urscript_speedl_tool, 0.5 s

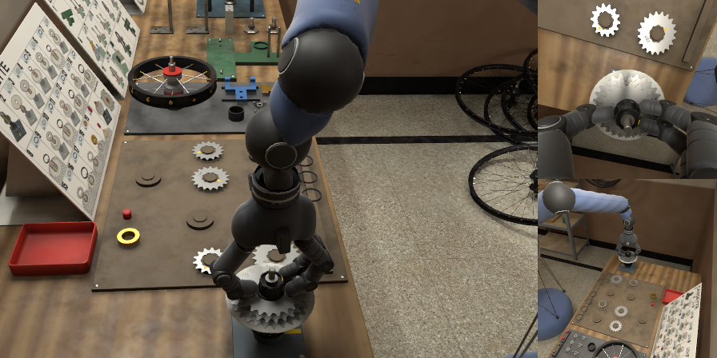R 30 625 539, 1 100 1, 96 -1 28, 36, tips 0 -31 159, 15 27 160, -15 27 160. Base. Camera 728, 3 62 79, 100 -4 0

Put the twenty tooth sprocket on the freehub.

speedl(in_tool([0.009, 0.007, -0.110, 0.00, 0.00, -0.03]), a=5)
rq_move(145)
set_thumb([0.000, -0.033, 0.028])
set_index([0.000, 0.036, 0.026])
set_middle([0.000, 0.034, 0.026])
set_base([0.000, 0.000, 0.000])
